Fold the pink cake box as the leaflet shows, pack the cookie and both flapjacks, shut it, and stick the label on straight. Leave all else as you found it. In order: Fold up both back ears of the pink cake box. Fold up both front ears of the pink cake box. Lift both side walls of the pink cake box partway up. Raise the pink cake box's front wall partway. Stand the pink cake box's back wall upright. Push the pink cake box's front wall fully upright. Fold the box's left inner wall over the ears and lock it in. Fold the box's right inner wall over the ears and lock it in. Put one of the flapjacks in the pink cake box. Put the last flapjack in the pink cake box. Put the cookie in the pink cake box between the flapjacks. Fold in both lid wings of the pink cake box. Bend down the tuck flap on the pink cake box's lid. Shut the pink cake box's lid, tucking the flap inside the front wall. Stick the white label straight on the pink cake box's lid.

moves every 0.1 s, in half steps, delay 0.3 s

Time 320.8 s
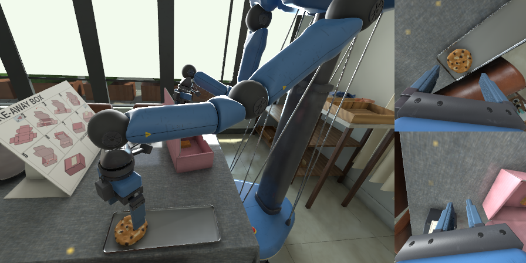C529 R481601473476595481562500422030e569575496 L466603325500600500579500439094e537538360

hold
hold
hold
hold
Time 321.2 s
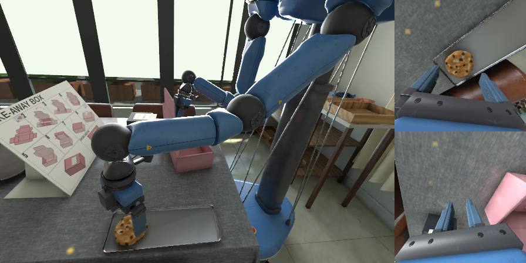C529 R481606473476595481562500422030e568581496 L466608325500600500579500439094e537544360

hold
L500532503
L498560504
L498560504
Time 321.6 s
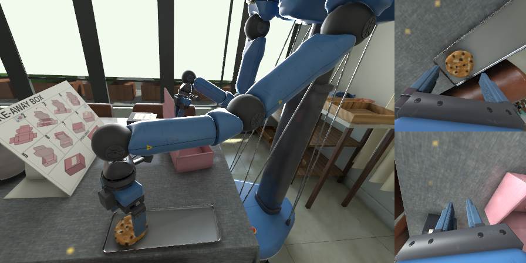C529 R481606473476595481562500422030e568581496 L466607325500600500579500439094e537543360

L498542501500500500486
L500522500
hold
L500502500
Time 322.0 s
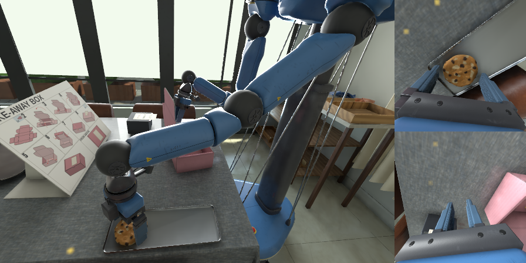C529 R481606473476595481562500422030e568581496 L466619326500600500579500439094e534539359

hold
hold
hold
hold
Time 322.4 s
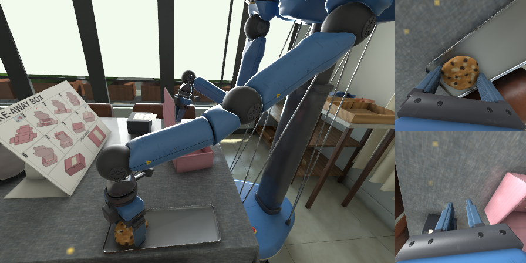C529 R481606473476595481562500422030e568581496 L466620326500600500579500439082e534538359

R500496500 L502498499
R500486500e503488500 L502488499e504494502
R500474500e503474500 L500474500e501476502
R503462500e503462500 L500460500e501466502
R503452500e500460500 L501450502e505468504
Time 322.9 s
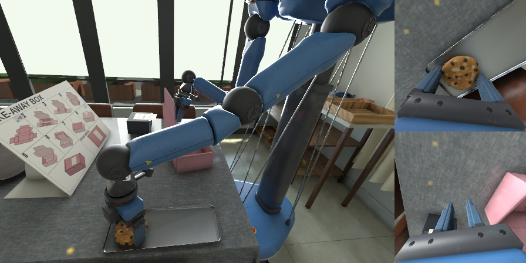C529 R481605473476595481562500422030e568580496 L466619325500600500579500439082e534538359

R500450500e497458500 L500448500e505468504
R500456500e497460500 L500456500e501464502
R500460500e500462500 L500460500e501462502
R500464500e503462500 L500464500e500462500
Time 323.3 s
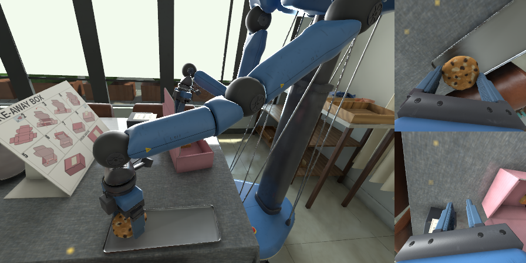C529 R481595473476595481562500422030e567571495 L466609325500600500579500439082e535530360

R500462500e500462500 L500462500e500462500
R500464500e503462500 L500462500e500462500
R500464500e503462500 L500462500e501462502
R500462500e503462500 L501464502e501462502
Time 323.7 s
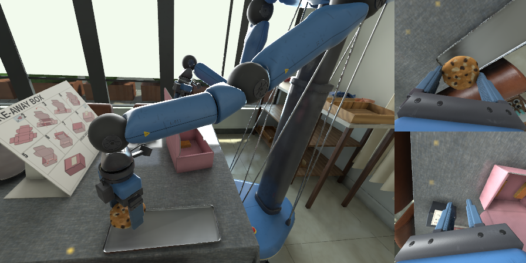C529 R481586473476595481562500422030e567563495 L465601325500600500579500439082e535522359

R500460500e500460500 L500462500e501462502
R500462500e503460500 L500462500e500462500
R501462502e503460500 L500460500e500462500
R501464502e503460500 L500462500e500460500
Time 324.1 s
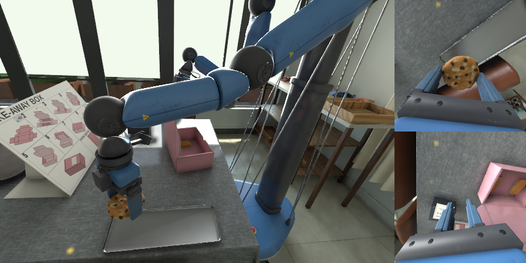C529 R481578473476595481562500422030e567554495 L466592326500600500579500439082e535513360

R500472500e506462501 L500472500e496454498
R500486500e506474501 L500486500e496466498
Re503490500 Le498488501
hold
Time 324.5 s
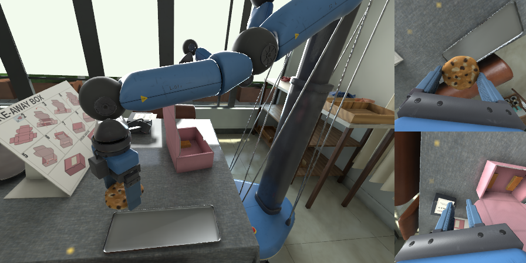C529 R481570473476595481562500422030e568546496 L466585325500600500579500439082e534504359

L500498500
hold
hold
L511498504498498501500
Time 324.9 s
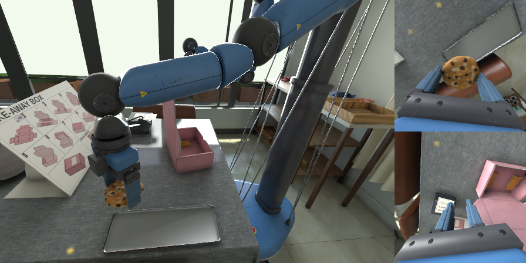C529 R481570473476595481562500422030e568545496 L465584325500600500579500439082e534503359

L524500512497494502500
L540502519498492504500
L558502526499488506500
L571506533499482506500
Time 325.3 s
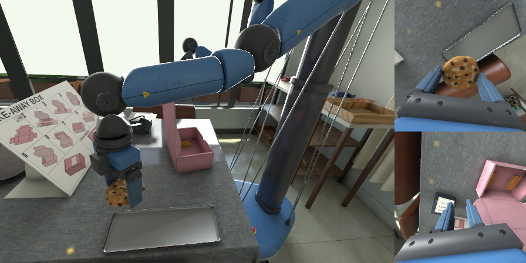C529 R481570473476595481562500422030e568545496 L468584327499600499581500441082e539510362

L587510544500476503500
L600512554500470503500
L599516563499468506500
L593520567501470507500
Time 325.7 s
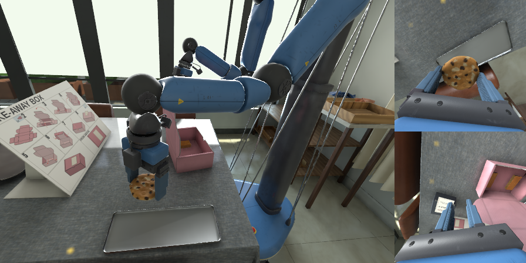C529 R481570473476595481562500422030e568545496 L483585334496600498588503452082e557529370

L586524578501470507500
L579528586501470507500
L564528592502470506500
L543526595502472506500
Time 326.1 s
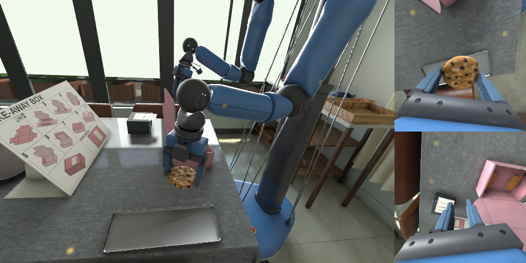C529 R481570473476595481562500422030e568545496 L503590349491600496596508474082e581542383

L517520593502474506500
L494516590502474503500
L481514593504474502500
L475514598506476501500
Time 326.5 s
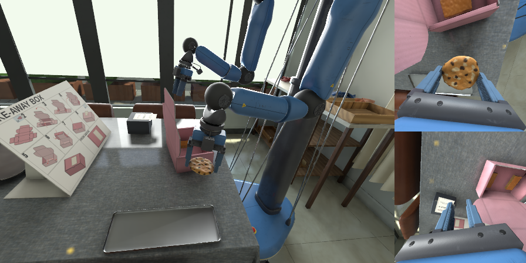C529 R481570473476595481562500422030e568545496 L513595369487599494599513495082e598545392

L473512602504476499500
L468508606504478499500
L464506611506478501500
L458504613506478501500
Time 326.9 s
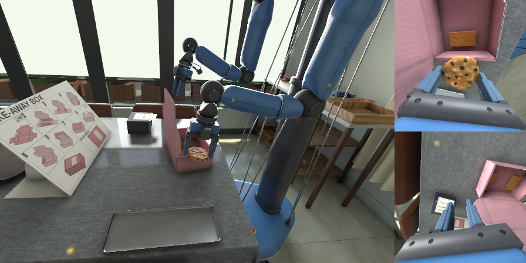C529 R481570473476595481562500422030e568545496 L508598391488599494598513515082e595545393

L462502592504484499500
L472500565504490499500
L484498535503494500500
hold
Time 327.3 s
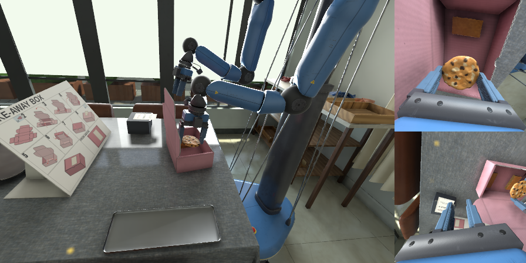C529 R481570473476595481562500422030e568545496 L500600414489599495594512530082e585543398

hold
L499498498
hold
hold
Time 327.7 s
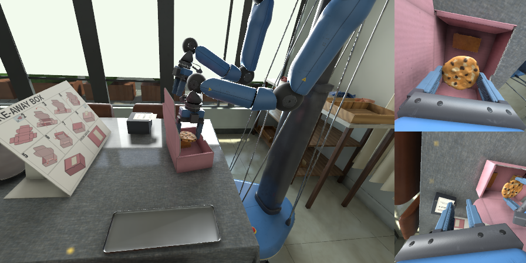C529 R481570473476595481562500422030e568545496 L499600418489599495594512533082e582542399

L497498500
hold
hold
hold
L500546500505500486500
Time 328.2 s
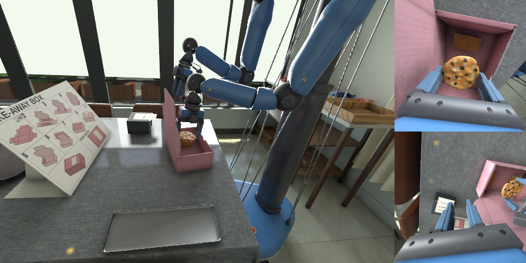C529 R481570473476595481562500422030e568545496 L498599418489599496594512533082e582542399

L500590500509500475511
L500592500507500482500
L500570500
L501540502
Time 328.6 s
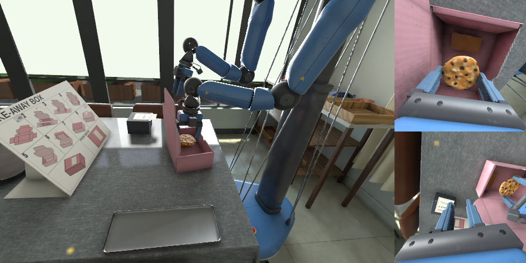C529 R481570473476595481562500422030e568545496 L498609418498600499594502533082e576540400

L501512502
L503500500
hold
hold
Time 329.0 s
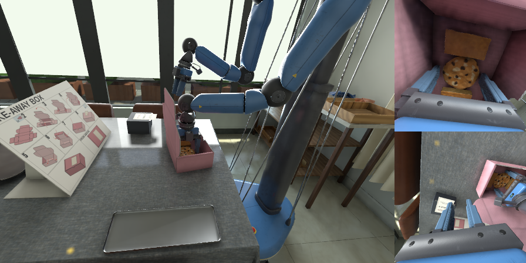C529 R481570473476595481562500422030e568545496 L498620418501600500594500533093e572539400

hold
L500462500
L500424500
L500410500497500510500
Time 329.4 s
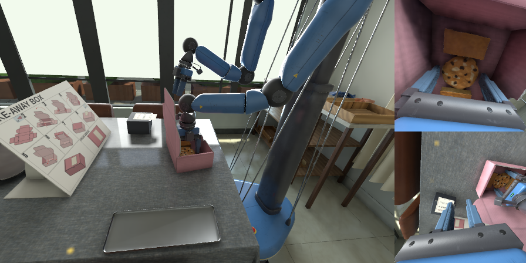C529 R481570473476595481562500422030e568545496 L498620418500600500594500533093e573539400

R502500499501498502500 L503416498493504518494
R502506496502480503500 L516446485491530517500
R501512494504462505500 L528476474488556514488
R499514493502456506500 L530488470487564513500
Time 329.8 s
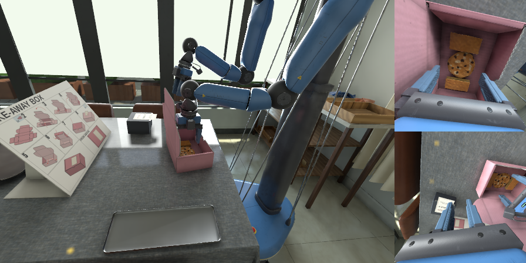C529 R481570473476595481563500422030e568545496 L498602418493600498594507532093e579542399

R499514493502456506500 L527490466487564513486
R499512493504458505500 L524490466487564513500
R499510493504458505500 L523488467487562513495
R497510492504460505500 L521488468489560511500
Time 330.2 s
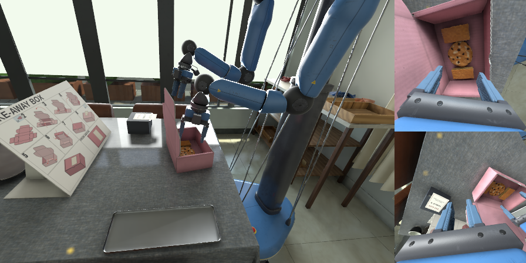C529 R481573471479595475584505446030e568545496 L504598412481598495597518486075e593544396

R497510492504462505500 L518488468490558510494
R497508492502464503500 L516488468489558509500
R495506491502466503500 L513488467489556509494
R494506492502468503500 L510488467489556509500
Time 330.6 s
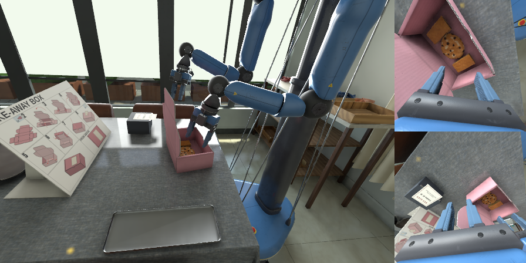C529 R480576469483595472596509474030e565545495 L509595404470595498578524442064e605545393

R494506492501470502500 L513486467491556507494
R494504489501472502500 L510486467491554507500
R494504489501474502500 L507486467489554506496
R493502491500478500500 L506486468488554504500
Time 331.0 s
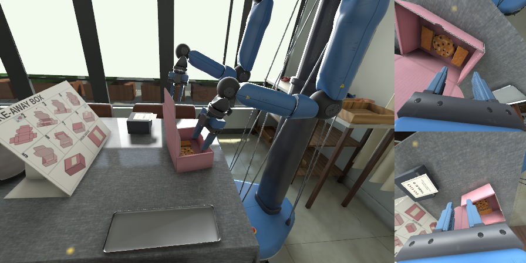C529 R479577468489595470599511499030e561544495 L512592397465593505545522413052e612544393

R493502491500480500500 L504486466488556504496
R491502489502482499500 L502484463488564504500
R491502489502484499500 L501484462486570505497
R490500490502486499500 L498484458485574507500
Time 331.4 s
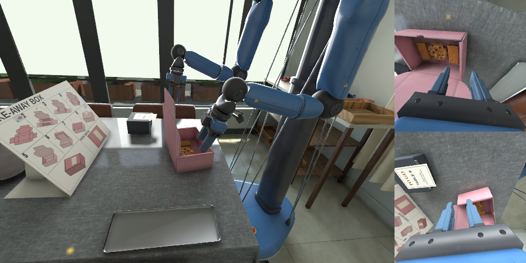C529 R477578465494595469598512517030e557544494 L513589390465593513504515401044e612544394

R490500490500488497500 L493482458485578507497
R489500489500490497500 L491482459485578507500
R489500489500492497500 L487482460485576507496
R489500489500494497500 L483482462486570505500
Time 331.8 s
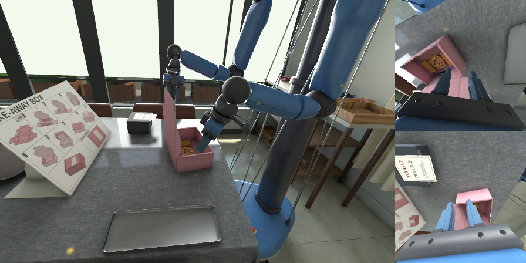C529 R475578463499595470595510528030e552543493 L512585381470593522450504414038e604545393

R489500489500496497500 L482480466486560505497
R486498488501498494500 L478480474490546503500
R479494486502500493500 L471480479493534501500
R472492484503500490500 L459482483497520492500
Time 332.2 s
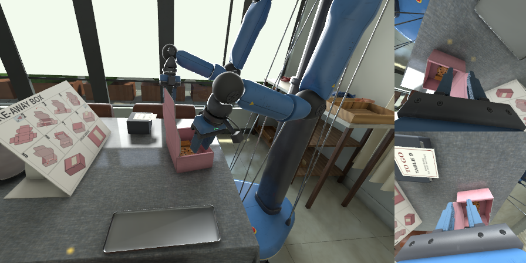C529 R473579460503595470594508533030e548542492 L509581372479594526413494451031e593544388

R471492485504500489500 L450484488500508487500
R473492488504502492500 L453488491503502488500
R483494491502502493500 L464492495504500489500
R495496496 L480494497502500493500
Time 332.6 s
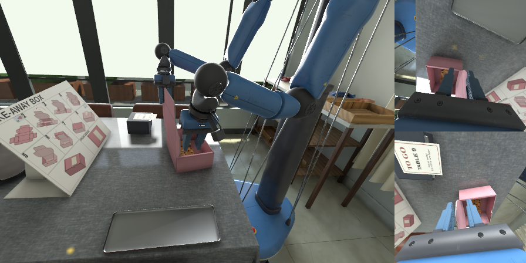C529 R467577457510596472594500533030e538538489 L500577368487596527406497467031e579541383

hold
hold
hold
hold
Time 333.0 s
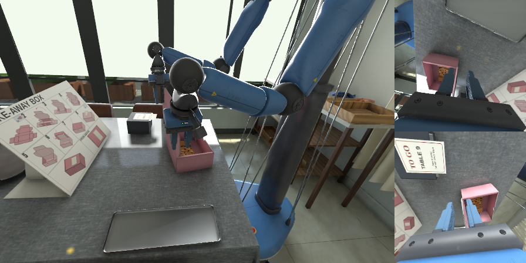C529 R465577456513595473594497533030e534537488 L495576368493596529406503467031e571538380

L500500500
R500500487502500499497 L496500511500498497497
R507500464502498493500 L487500533502498493500
R512498447503498490500 L480500546504500492500
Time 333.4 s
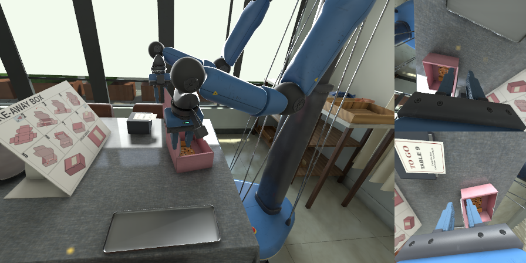C529 R465576456512595473594497533030e534537488 L495576368493596529406503467031e572538380

R513498442503498490500 L478498550504500492500
R509500455502498493500 L482498539502498493500
R504500479
L500498503502500499500
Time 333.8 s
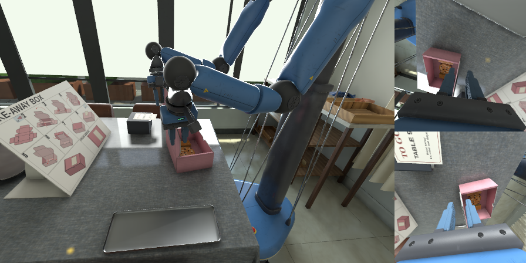C529 R467576446518595475594491534027e531535484 L492576376498595531406509467028e567537382

L501498502
R501500502500500500473 L501500502500500500472
hold
hold
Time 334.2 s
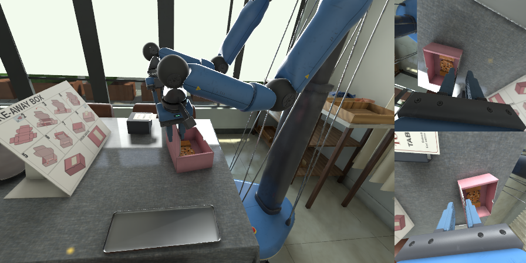C529 R467576443520595476593489534027e531534482 L491576379500595531407511466028e566536382

hold
hold
hold
hold
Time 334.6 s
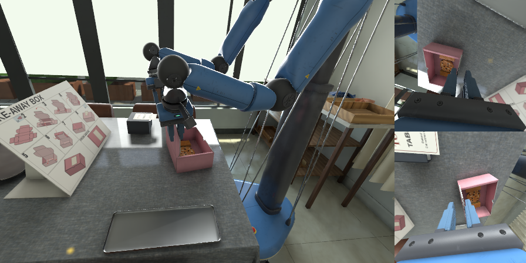C529 R467577443520595476593489534010e531534482 L491577379500595531407511466005e566536382

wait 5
L503500500
hold
hold
hold
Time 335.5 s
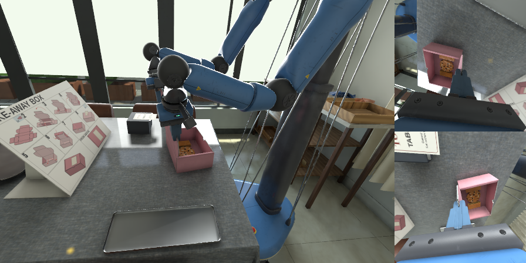C529 R467577443520595476593489534002e531534482 L491577379500595531407511466001e566536382

R508498501500516503500 L508498504498486504500
R515498503499530506500 L515498506496472505500
R519498505499534508500 L519498508496466505500
R518498504499534506500 L517498509496466505500
R517498502499534506500 L515498509496466505500
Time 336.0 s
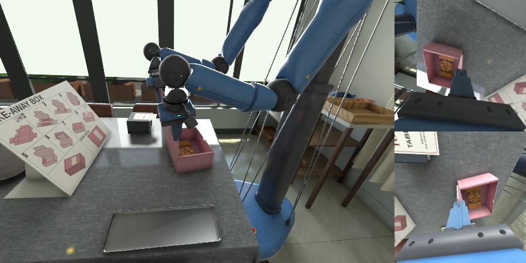C529 R468577443516595475596491526002e535536484 L492576379496595530409509459001e570538384

R514500502499532506500 L511500507498466504500
R514500502500532503500 L511500507497466502500
R513500500500534503500 L509500508498466501500
R514500499500536503500 L510500510498466501500
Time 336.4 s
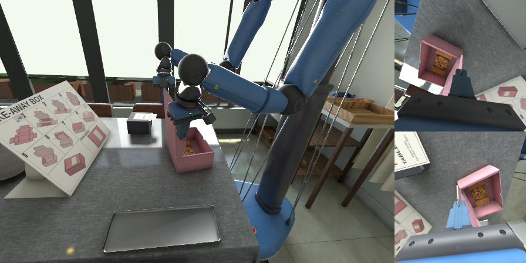C529 R472576444503596472600497501002e544540486 L495576381485596524423503437001e579541387

R514500499500536503500 L510500510498466501500
R513500497500534503500 L510500510500466503500
R512500496500532503500 L509500511500466503500
R513500497498534504500 L507500509498466504500
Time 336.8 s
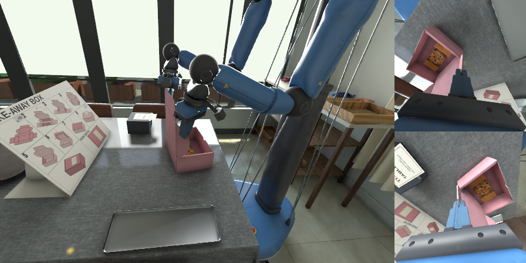C529 R475576444494596472597499475002e551542488 L497576383477596518441501419001e586543389

R513500497498534504500 L509500511498466504500
R515500496498534504500 L509500511498466504500
R514502495498534504500 L507502512499466506500
R514502495496532505500 L507502512499468506500
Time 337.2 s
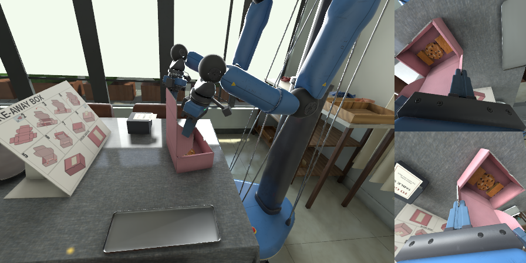C529 R478577444484595474587501451002e558544490 L499576385471595510465499406001e592544391

R515502496495532506500 L507502512499468506500
R514502495495532506500 L507502512501468507500
R514502495495532506500 L508502514501466507500
R515504493493534508500 L508504514500466510500
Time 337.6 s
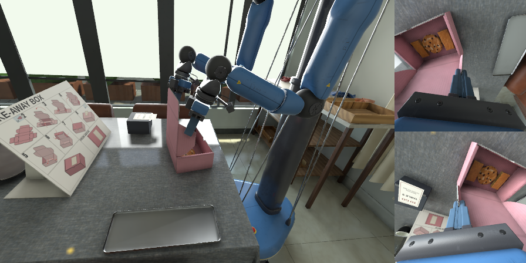C529 R481577443474594477571503430002e564545492 L501577388465594501490497401001e598545393

R515504493492534509500 L508504514501468512500
R516504495490530510500 L508504514500470513500
R515508496490526513500 L510506513499472516500
R519512498488524517500 L514510515497476520500
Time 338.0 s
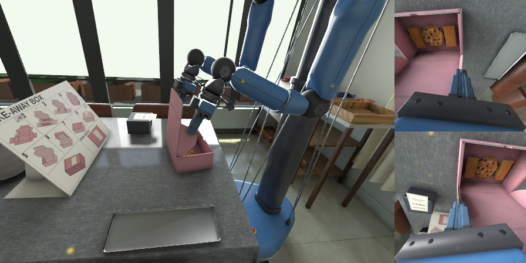C529 R484578442463591482550503414002e570545495 L502578390460591491516498401001e604545393

R524514502486522521500 L518514514497478525500
R526518505487514525500 L523516513494486528500
R525520506486506528500 L523518510492494529500
R523524507488502530500 L522522508490498530500
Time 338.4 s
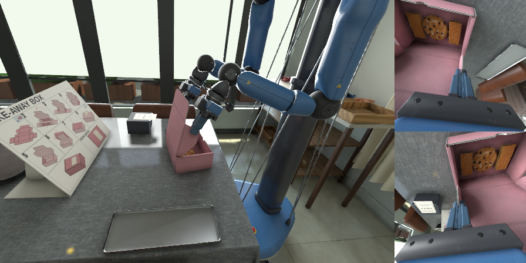C529 R487580441449585483532500405002e579544502 L505579393450584481536500407001e613544391

R522526508489500531500 L522524508489500531500
R520528510489500531500 L520526507487500533500
R519528508489500531500 L518526507489500531500
R517530509489500531500 L516526505488500530500
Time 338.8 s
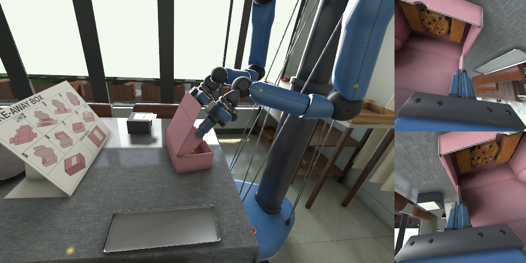C529 R492583442433571479527497404002e587542512 L509583395435571474540503409001e623542387

R516532508489500531500 L515528503488498530500
R515534506489500531500 L512530503489498531500
R511532504489500529500 L511528504490500530500
R507520502493500518500 L505516504493500518500
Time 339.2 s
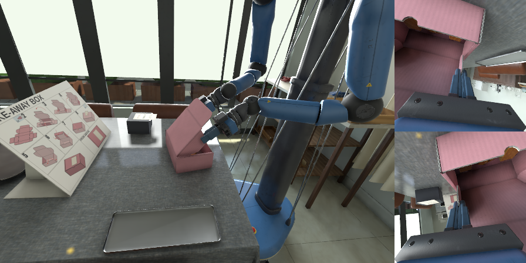C529 R496590444416548473529495404002e590539523 L514590397418548468539504408002e629540378

R501506502500500503500 L500502500500500503500
R496492501506500488500 L495488496503500488500
R492482499510498477514 L492478496506500475514
R489480499513498475500 L489474496506502472500
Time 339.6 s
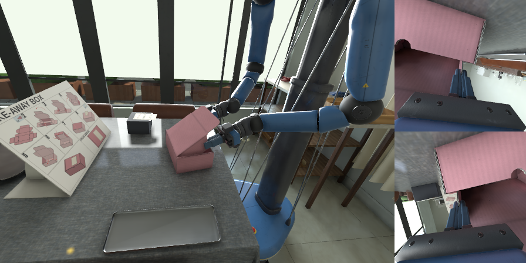C529 R498594444409530470530495405002e587539523 L516595398411530466538506408001e626540377

R489480499512496476500 L489474496506502475500
R492486499507498482500 L490482497505502484500
R493488498504498492500 L494490499503500490500
hold
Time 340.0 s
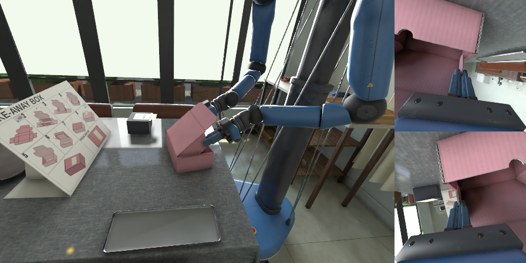C529 R497591444416547472530497405009e591539522 L514590397417547469537503407016e630540379

R500498500 L500498500500500500500
hold
hold
R508492504500500497500 L518482507502500499507
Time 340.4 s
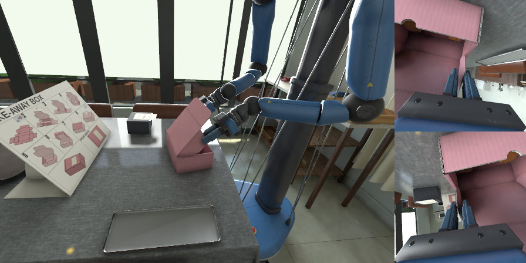C529 R496589444420552472532498405016e591539521 L513588397421553470537502407016e630540380

R518484507 L539468508502500493517
R523478507 L557482482504502476500
R525480509502502499497 L562500452508508461519
R521482514502500496500 L538506448504516459500
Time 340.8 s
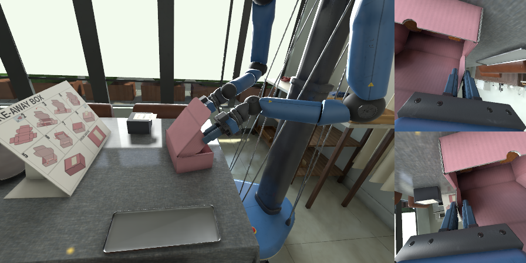C529 R497587444420553472532498405016e592538523 L516586397421554470537503407017e632539377

R516486521502498496500 L508504458498522461500
R514488525502498496497 L492502463495526464508
R516486531505498494500 L482504463493536462500
R518482537507498492500 L475506461492546461500
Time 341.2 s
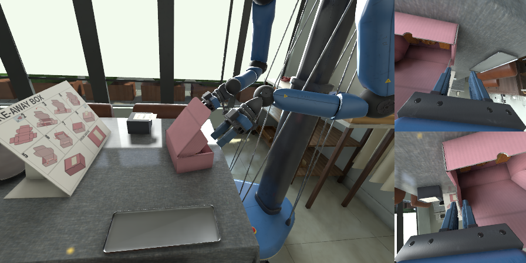C529 R502583447421555473532498405013e594536528 L526585388436574478529496404043e640537387

R522476528505498491500 L465510461491554462509
R525468513505498486500 L451516462495562464500
R527460499503498480497 L437522465499566466505
R527456486501500479500 L426524469501568472500
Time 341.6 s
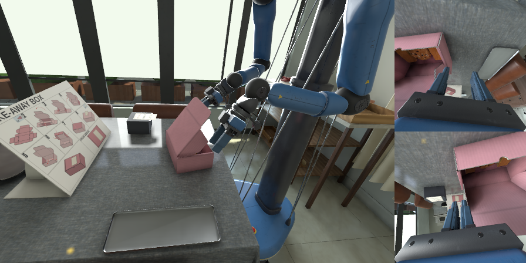C529 R505580453424559473533500406010e599533531 L522586381453587489502488401051e629541396

R524456479500500480495 L416524479505568481504
R519458475498500481500 L406522489509570488500
R515464471498500484500 L403522499511568494500
R513470465497498487500 L405524508512564496500
